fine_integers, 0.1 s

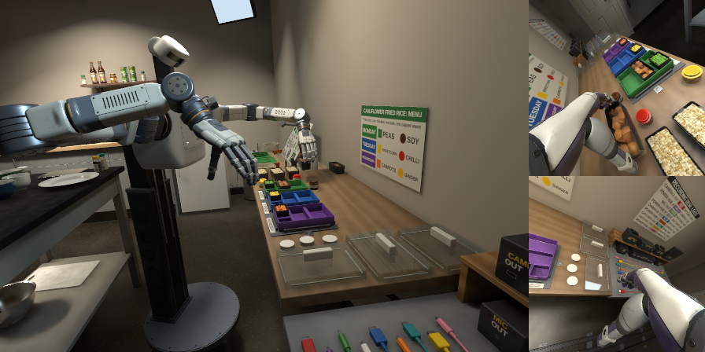R 440 -420 231, 0 0 -100, 98 -18 0, 96, tips 15 -12 123, 21 106 124, 4 106 125, -13 107 122, -28 104 102. L 535 313 107, 0 -2 -100, -28 96 -2, 96, tips 15 16 122, 22 -110 122, 3 -109 122, -13 -116 117, -28 -111 97. Base. Camera 667 -1004 400, -24 93 -27, 97 23 -7
44028,-42025,23118,24086,20153,67,9600,1496,-1205,12306,2110,10565,12424,395,10633,12532,-1254,10668,12163,-2813,10436,10223,53453,31303,10679,4474,-31051,273,9600,1519,1567,12163,2247,-10958,12171,311,-10859,12165,-1274,-11596,11682,-2757,-11136,9727,0,0,0

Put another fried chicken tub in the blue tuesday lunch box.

44005,-42028,23092,24086,20154,72,9600,1492,-1200,12307,2112,10562,12425,393,10631,12533,-1256,10666,12164,-2814,10435,10224,53239,25980,10961,4589,-31041,268,9509,1516,486,12493,2273,-10539,12316,273,-10319,12252,-1271,-11607,11676,-2775,-11200,9662,-3,4,1
